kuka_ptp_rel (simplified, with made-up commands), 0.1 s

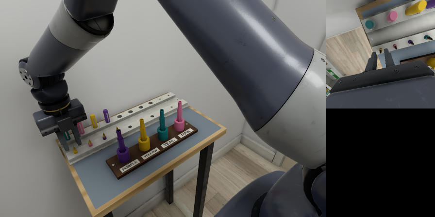R joints -23 58 66 0 56 23, 570 220 38, 0 0 -100, 0 -100 0, 23. Torso joints 517. Base. Camera 81 258 434, 66 -49 -57, -61 -79 -3

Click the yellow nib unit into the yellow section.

PTP_REL {A1 -0.02, A2 0.67, A3 0.06, A4 0.00, A5 -0.74, A6 0.02}
